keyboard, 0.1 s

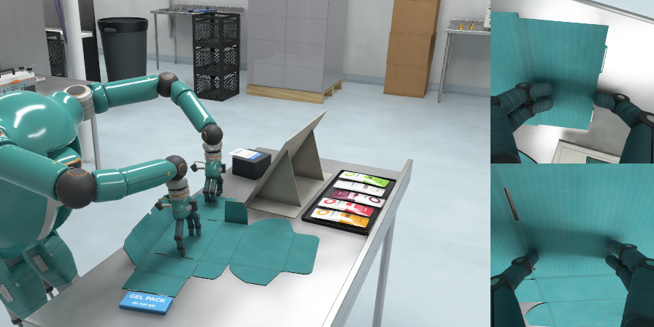R -158 778 1318, 14 99 -1, 22 -2 97, 95, tips 0 -56 145, 12 55 147, -12 56 147. L -96 794 1629, 4 99 -12, 25 11 96, 50, tips 0 35 130, 12 -32 131, -12 -32 131. Base. Camera 797, 0 37 93, 100 -1 0

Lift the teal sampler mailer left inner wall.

R> z5 thumb 0 -1 1 L> r4 x2
